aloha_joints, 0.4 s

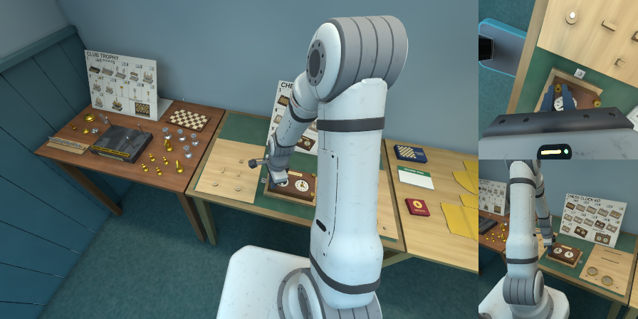R joints -19 32 129 0 19 84, 438 129 65, 0 0 -100, 90 43 0, 14. Torso joints 520. Base. Camera -4 166 764, 60 13 -79, 21 -98 0
[-0.329, 0.566, 2.249, -0.007, 0.330, 1.464, 0.13, 0.520, 0.000, 0.000, 0.000]

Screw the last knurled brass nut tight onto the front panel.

[-0.332, 0.566, 2.258, -0.011, 0.319, 2.381, 0.08, 0.519, 0.000, 0.000, 0.000]
